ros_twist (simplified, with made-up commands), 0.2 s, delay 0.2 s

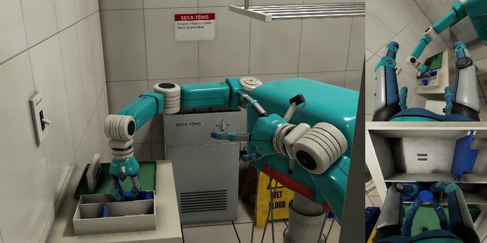R 589 -161 55, -1 2 -100, 35 -94 -2, 25, tips 0 -20 120, 20 0 121, 0 19 120, -19 0 121. L 421 156 334, -1 -99 -14, -100 0 3, 126, tips 0 73 123, 73 0 123, 0 -73 123, -73 0 123. Base. Camera 922 776 638, -46 -82 -34, -87 50 -2

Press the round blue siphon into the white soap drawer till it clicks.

right_twist: {linear: {x: 0.005, y: -0.039, z: 0.124}, angular: {x: 0.10, y: -0.05, z: -0.04}}
right_gripper: {position: 0.029}
right_thumb: {thumb_x: 0.000, thumb_y: 0.007, thumb_z: -0.001}
right_index: {index_x: 0.007, index_y: 0.000, index_z: -0.003}
right_middle: {middle_x: 0.000, middle_y: 0.000, middle_z: 0.000}
right_ring: {ring_x: 0.000, ring_y: 0.000, ring_z: 0.000}
left_twist: {linear: {x: 0.000, y: 0.000, z: 0.000}, angular: {x: 0.00, y: 0.00, z: 0.00}}
left_gripper: {position: 0.126}
left_thumb: {thumb_x: 0.000, thumb_y: 0.000, thumb_z: 0.000}
left_index: {index_x: 0.000, index_y: 0.000, index_z: 0.000}
left_middle: {middle_x: 0.000, middle_y: 0.000, middle_z: 0.000}
left_ring: {ring_x: 0.000, ring_y: 0.000, ring_z: 0.000}
cmd_vel: {linear: {x: 0.000, y: 0.000}, angular: {z: 0.00}}
